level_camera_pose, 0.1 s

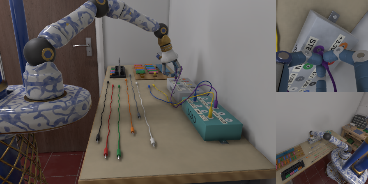R 201 285 1149, 35 94 3, 93 -35 8, 6, tips 0 -8 130, 11 5 133, -12 5 133. Base. Camera 1215, 0 31 95, 100 0 0
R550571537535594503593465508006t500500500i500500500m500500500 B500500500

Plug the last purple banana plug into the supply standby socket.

R550573537535594503594465508000t500508495i481491485m519492485
